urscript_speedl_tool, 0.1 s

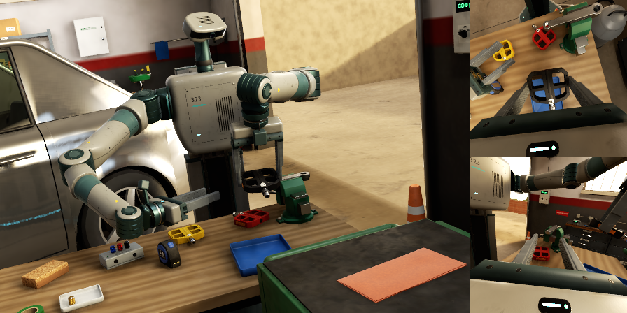R -136 435 1449, 78 0 63, 63 0 -78, 56. L 15 380 1359, -6 96 28, 98 1 17, 99. Base. Camera 1398, -3 22 97, 99 13 0

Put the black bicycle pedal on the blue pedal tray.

speedl(in_tool([0.000, 0.000, 0.000, 0.00, 0.00, 0.00]), a=5) # right
rq_move(143) # right
speedl(in_tool([-0.105, 0.020, 0.054, -0.22, -0.34, 1.47]), a=5) # left
rq_move(77) # left
set_base([0.000, 0.000, 0.00])
